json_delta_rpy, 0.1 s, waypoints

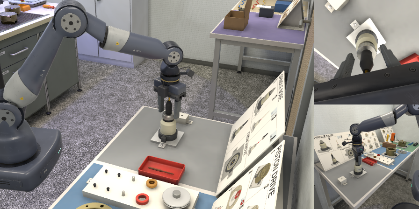R 567 191 964, 0 0 -100, 83 -56 0, 62. Camera 672 -915 1593, -12 87 -48, 99 14 1

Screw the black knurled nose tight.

{"arm": {"position": {"x": -0.1, "y": 0.0, "z": 15.0}, "rotation": {"roll": 0.1, "pitch": -0.2, "yaw": 0.5}, "grip": 0.64}}
